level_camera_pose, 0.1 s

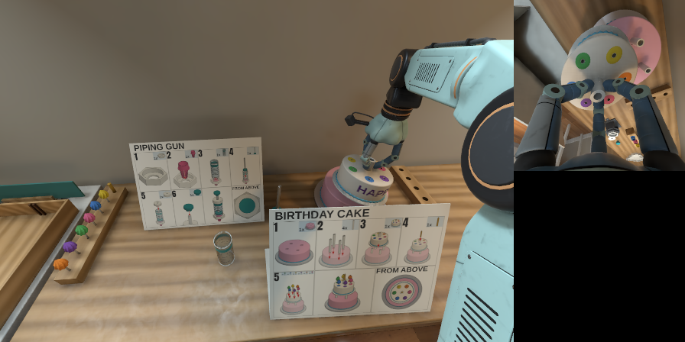R 327 386 458, 0 100 1, 82 0 58, 15, tips 0 -17 145, 13 7 145, -13 6 145. Base. Head -6 42. Camera 1445, 0 67 74, 100 0 0
R582597365500600501582500558015t500500500i500500500m500500500 B500500500 E500500

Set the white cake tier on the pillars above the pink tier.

R582596364500600501582499558000t500511494i493493495m506493496
